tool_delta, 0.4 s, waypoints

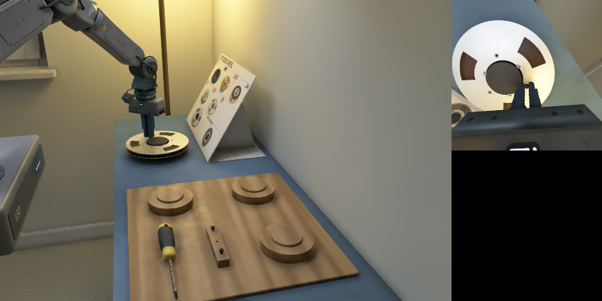R -255 465 1220, 0 100 1, -92 0 39, 8. Base. Camera 1320, 0 40 92, 100 0 0

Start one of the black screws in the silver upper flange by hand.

R501502502500500499510 B500500500
